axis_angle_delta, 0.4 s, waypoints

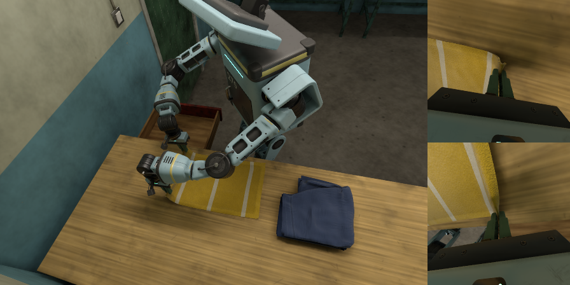R 389 -13 867, -16 13 -98, 76 -62 -21, 5. L 532 177 865, -13 17 -98, 76 -61 -21, 4. Base. Camera 429 750 1893, -15 -58 -80, -92 38 -10

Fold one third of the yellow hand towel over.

right position: 0.0 0.1 -0.2; rotation: 0.16 0.95 0.25 0.1; gripper: 0.4
left position: 0.0 0.0 -0.1; rotation: 0.67 0.71 -0.20 0.1; gripper: 0.2
base: 0.0 0.0 0.0
